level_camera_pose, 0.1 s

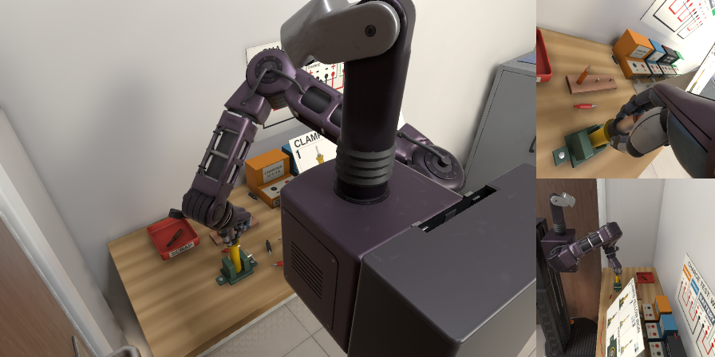R -115 572 576, 0 100 -1, 36 1 93, 19, tips 12 23 104, 20 55 106, 5 53 105, -9 36 47, -18 35 43. Base. Camera 697, -3 58 82, 100 6 0
R471643394500600499536501593019t500500500i500500500m500500500r500500500l500500500 B500500500

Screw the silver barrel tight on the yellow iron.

R471643394500600499535501594004t503510498i499494498m500497499
